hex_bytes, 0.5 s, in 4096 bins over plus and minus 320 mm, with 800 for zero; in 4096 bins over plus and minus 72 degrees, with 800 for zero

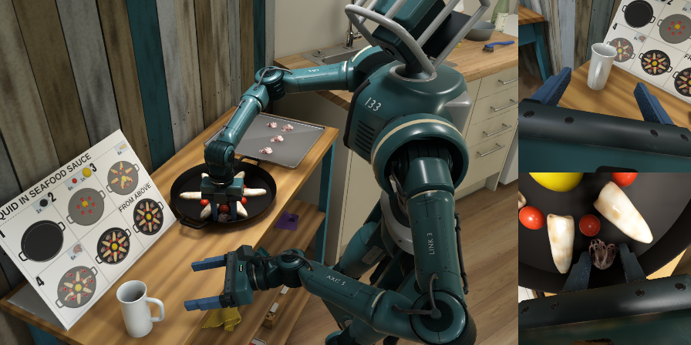R -104 852 1032, 1 100 0, 99 -1 -10, 42. L -138 736 669, -97 25 2, 2 -1 100, 94. Base. Camera 871, 0 56 83, 100 1 0

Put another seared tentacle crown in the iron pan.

8028007E680080080083D800800800800800800253800800800
